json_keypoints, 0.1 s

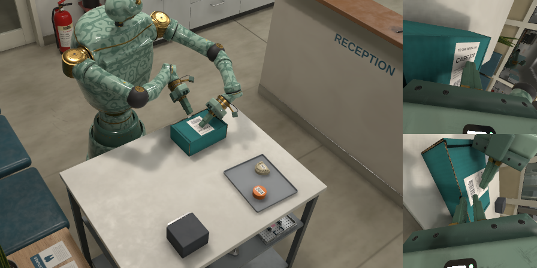R 460 86 109, 82 -14 -56, 55 -9 83, 14. L 555 72 98, -13 -82 -55, -9 -54 83, 0. Base. Camera 1510 -1069 1466, -46 55 -69, 73 68 5
{"right": {"points": [362.4, 103.0, 176.4, 451.1, 87.2, 95.2, 469.8, 84.1, 123.4]}, "left": {"points": [570.1, 170.9, 164.5, 553.9, 66.6, 106.6, 555.7, 77.4, 89.9]}, "base": [0.0, 0.0, 0.000]}

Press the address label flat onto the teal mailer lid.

{"right": {"points": [371.9, 101.9, 179.0, 464.3, 85.5, 103.5, 475.4, 83.7, 120.1]}, "left": {"points": [570.6, 170.3, 167.9, 554.4, 66.6, 109.0, 556.3, 77.6, 92.4]}}
